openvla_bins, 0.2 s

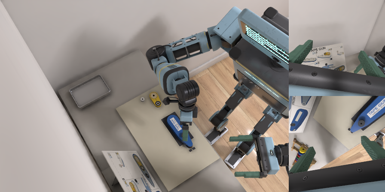R 175 137 1289, 4 76 65, 11 -65 75, 110. L 297 196 980, -100 3 8, 2 -83 55, 110. Base. Camera 1444, -2 -46 -89

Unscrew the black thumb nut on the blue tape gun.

131 141 166 157 155 156 255 128 128 128 128 128 128 255 128 128 128
